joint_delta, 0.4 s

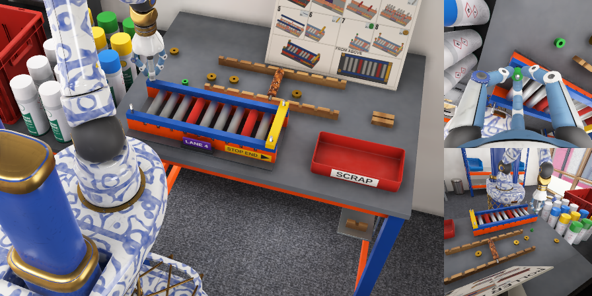R joints -44 31 -38 112 27 46 78, 468 101 97, -1 1 -100, 5 -100 -1, 14, tips 0 -16 146, 13 7 146, -13 7 146. Torso joints 538. Base. Camera -529 -518 1077, 61 25 -75, 36 -93 -1

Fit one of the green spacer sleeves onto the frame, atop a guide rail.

R504506505502506492495486t500509496i492493495m508492495 B500500500
